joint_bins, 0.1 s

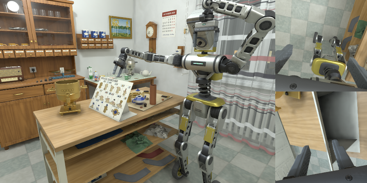R joints 105 80 -92 85 92 -73 89, 504 -490 304, 49 6 -87, -86 -10 -50, 44. L joints 158 33 -112 94 146 -107 58, 307 148 528, 0 0 -100, 0 -100 0, 110. Torso joints 467. Base. Camera 1192 657 524, -60 -76 -27, -78 62 -1

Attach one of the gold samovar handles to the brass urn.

123 127 126 126 128 135 128 103 128 128 128 128 128 128 128 255 128 128 128 128
